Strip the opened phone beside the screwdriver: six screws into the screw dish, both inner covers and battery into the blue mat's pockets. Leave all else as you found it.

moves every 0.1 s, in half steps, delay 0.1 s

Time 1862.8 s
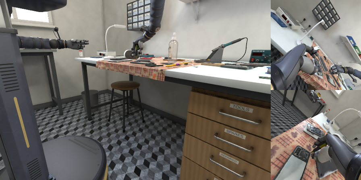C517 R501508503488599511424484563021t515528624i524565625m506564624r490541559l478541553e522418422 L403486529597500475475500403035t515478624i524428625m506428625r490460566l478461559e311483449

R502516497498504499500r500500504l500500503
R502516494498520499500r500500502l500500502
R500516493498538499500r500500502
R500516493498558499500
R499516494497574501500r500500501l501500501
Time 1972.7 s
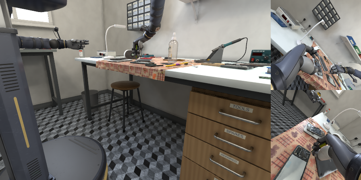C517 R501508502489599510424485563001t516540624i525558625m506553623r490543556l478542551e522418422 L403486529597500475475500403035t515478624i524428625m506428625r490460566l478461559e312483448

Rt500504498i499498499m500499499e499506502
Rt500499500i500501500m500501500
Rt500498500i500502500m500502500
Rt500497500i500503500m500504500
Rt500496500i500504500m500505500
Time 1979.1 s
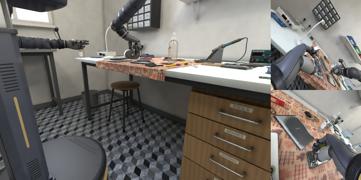C517 R499507502514599502596486522004t515536624i525557626m506554625r490541561l479540555e511429436 L403486529597500475475500403035t515478624i524428625m506428625r490460566l478461559e312483448

Rt502507498r500501497l500501498
R500500500500506500500r500501497l500501498
R500500500499518497500
R502500501499526497500
R501502503499528497500t502506498m501500500
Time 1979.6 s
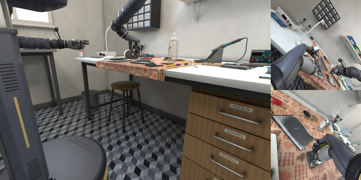C517 R499507502515599501598485516004t515536624i524557626m506553625r490543557l478541552e509430437 L403486529597500475475500403035t515478624i524428625m506428625r490460566l478461559e312483448

R501502503499528497500r500500501
R502500501499528497500i499494498l501499501
R502500501498524499500m499500500e479506518
R500502500498514499500
R502502501499506497500t502507498
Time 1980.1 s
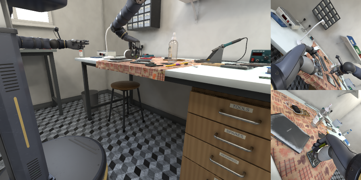C517 R500507503516599496598484491004t515536624i525556626m507553625r490543558l479541553e503433442 L403486529597500475475500403035t515478624i524428625m506428625r490460566l478461559e312483448

Rt502508498i498493498m500499500
R501502498500500500500t502507498
hold
Rt502506499i498494498
Rm500501500
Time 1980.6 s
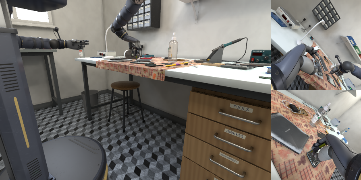C517 R500508503517598496598483488004t515536624i525556626m506553625r490543558l479541553e502433443 L403486529597500475475500403035t515478624i524428625m506428625r490460566l478461559e312483448

Rt501505499r500499501
R500502500t501504499i499495498l500500501
Rt501503499r500499502l500500502
Rt501502499i499496498r500499502
Ri499496499r500499503l500499502
Rt501504499
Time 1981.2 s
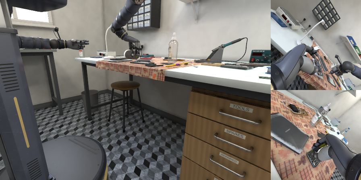C517 R500508503517598496598482488005t515535624i525556626m506554625r490541560l478540554e502433443 L403486529597500475475500403035t515478624i524428625m506428625r490460566l478461559e312483448

Rt502508498i498494498m500498499r499500500
Rt502511497i498492497m500497499r500501498l500501498
Rt502510497r500500497l501501498
Rt502509497r500501497l501501498
Rt502507498i498493498m500499500r500501497l500501498
R500502500
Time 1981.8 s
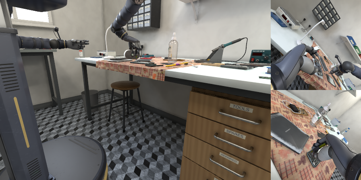C517 R500508503517598496598483488003t515536624i525556626m506553625r490541559l479541554e502433443 L403486529597500475475500403035t515478624i524428625m506428625r490460566l478461559e312483448

R500504500t502506499i498494498m500501500
R500506500t501505499r500500501l501500501
Rt501504499r500500502l501499502
Rt501503499i499495498r500499503
Rt501502499r500499503l500499502
Rl500499502
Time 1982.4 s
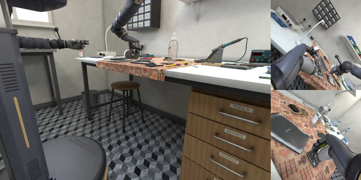C517 R500508503517598496598482488004t515536624i524557626m506553625r490542559l479541554e502434443 L403486529597500475475500403035t515478624i524428625m506428625r490460566l478461559e312483448

Rt502506498
Rt502510497i498493497m500498499r500501499l501500500
Rt502513496i497491497m500496499r500501498l500501498
Rt503514496i497490497r500500497l501501498
Rm500496499r499500497l500501498
Rt503512497m500498499l500501498
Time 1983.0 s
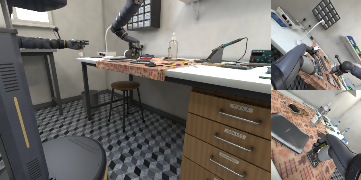C517 R500508503517598496598482488003t515537624i524557626m506552625r490542559l479541554e502434443 L403486529597500475475500403035t515478624i524428625m506428625r490460566l478461559e312483448

Rt502508497i498492497m500499499r500501498
Rt502506498i499493497m500501500
Rt502504499i499494498r500501500
R501510498t502503499m500501500r500500502l501499501
R503518499l501499502
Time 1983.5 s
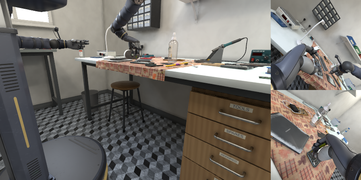C517 R500508503517598496598482488004t515536624i525557626m506553625r490542557l478541552e502434443 L403486529597500475475500403035t515478624i524428625m506428625r490460566l478461559e312483448

R501522498r500499502
Rt502506499r500499502l500500502
Rt501509498i498493498m500497499r499500500l500501500
R504520498r500501498l500501498
hold
Rt501506498i499494498m500499499r500501498
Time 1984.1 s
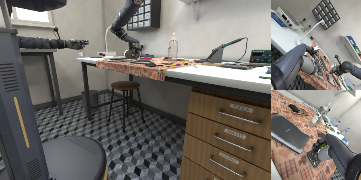C517 R500508503518598496598482488003t515536624i524556626m506552624r490542559l478541553e502434443 L403486529597500475475500403035t515478624i524428625m506428625r490460566l478461559e312483448

Rt501504499i499495498m500499500
Rt501503499i499496498m500500501r500499501l500499501
Rt501502499r500499503l501499503
Ri499497499m500501500r500499504
Rl501499503
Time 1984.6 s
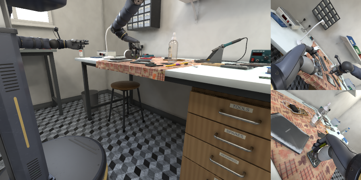C517 R500508503518598496598482488004t514535624i524556626m506552625r490542559l478541553e502434443 L403486529597500475475500403035t515478624i524428625m506428625r490460566l478461559e312483448

Rt501506499i499495499m500499499
Rt501510498i498493498m500497499r500500499l500500499
Rt502513496i498492497m500496498r500500497l500500498
Rt502510497
Rt501507498i499494498m500498499r500501497l500501498
R501518498t501504499i499497499m500499500r500500499l500500499
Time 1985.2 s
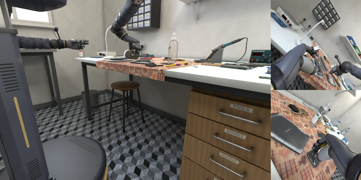C517 R500508503518598496598482488003t514536624i525556626m506552624r490541559l479540554e502434443 L403486529597500475475500403035t515478624i524428625m506428625r490460566l478461559e312483448

Rt500501500i499500500m500500501r500500501l500500501
R501516498501498503500t500499500i499501500m500501500
R500518496501492506500t500497500i500502500m500503500
R500518496501488506500t500496500i500503500m500504500
R500518496500486504500t500493500i500508499m500510500r500500502l500500501
R501518498499488502500t501494500i500510499m500513500l501499502
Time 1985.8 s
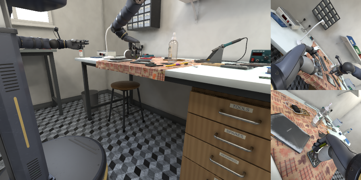C517 R500508503516599499598484492009t514533624i524559626m506555625r490541560l478540554e504434441 L403486529597500475475500403035t515478624i524428625m506428625r490460566l478461559e312483448

R501518498i499507499r500500503l501499503
Rt501499500i500502500m500504501l501499503
Ri500499500r500500502l500500502
Ri500498500m500499500r500500502l500500502
hold
Rr500500502
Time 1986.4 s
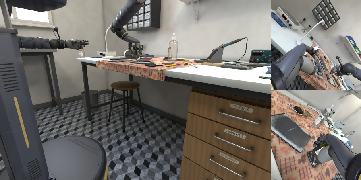C517 R499508503516599500599484498023t515528624i524566625m506566625r490541565l479539559e505433441 L403486529597500475475500403035t515478624i524428625m506428625r490460566l478461559e312483448

Rr500499501
hold
Rr500499501
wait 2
Rt500505500i500495500m500496500
hold
Rt500505500i500495500m500496500
Rt500504500i500495500m500495500
Rt500504500i500495500
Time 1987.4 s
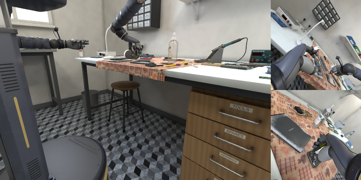C517 R499508503516599500599484498014t515532624i524561625m506562625r490540566l479539559e505433441 L403486529597500475475500403035t515478624i524428625m506428625r490460566l478461559e312483448

Rt500504500m500495500
Rt500502499i499498499m500500499
Rt501507497i499496498m500498498r500500498l500500499
Rt501513495i498493497m500496497r500500497l501500497
Rt501515495i498492497m500495498
